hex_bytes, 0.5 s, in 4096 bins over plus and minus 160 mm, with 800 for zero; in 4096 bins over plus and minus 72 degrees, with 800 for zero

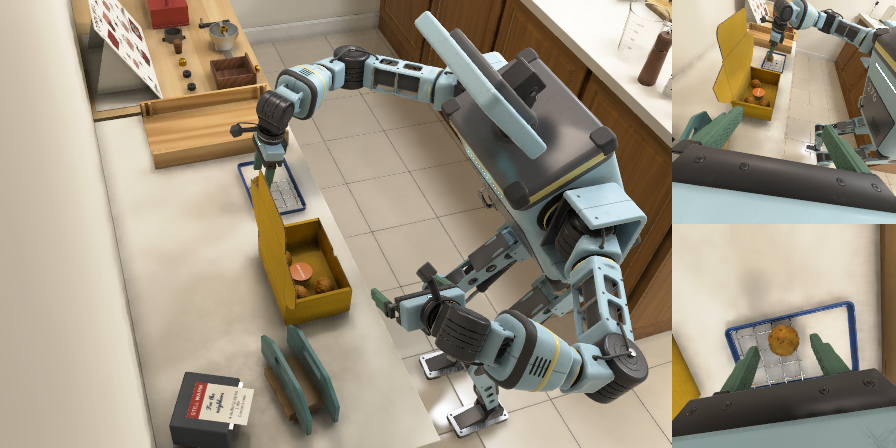R -112 1222 1334, -16 99 -6, -34 0 94, 70. L 193 997 802, -30 50 81, 94 1 34, 110. Base. Camera 1283, 5 72 69, 100 -6 0

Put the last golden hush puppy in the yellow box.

8037FD9418008008005C5800800800800800800000800800800
